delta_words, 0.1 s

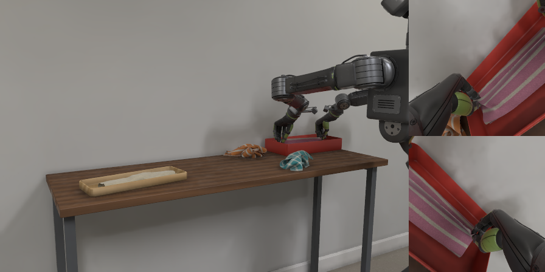R 615 322 1967, 4 100 4, -57 -1 82, 0, tips 15 46 121, 21 56 125, 5 52 123, -13 52 122, -28 53 109. L 387 318 1847, -14 99 -3, 35 2 -94, 0, tips 7 -42 123, 18 -46 124, 5 -53 128, -13 -47 122, -28 -49 110. Base. Camera 376, 0 16 99, 100 0 0

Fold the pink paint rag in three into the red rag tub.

R left 1 down 4 away 4 tipaway 0t502513494i499489496m500498499r500500500l500500500 L left 3 down 4 away 4 tipaway 0t510476490i502511495m500511494r500500500l500500500 B500500500
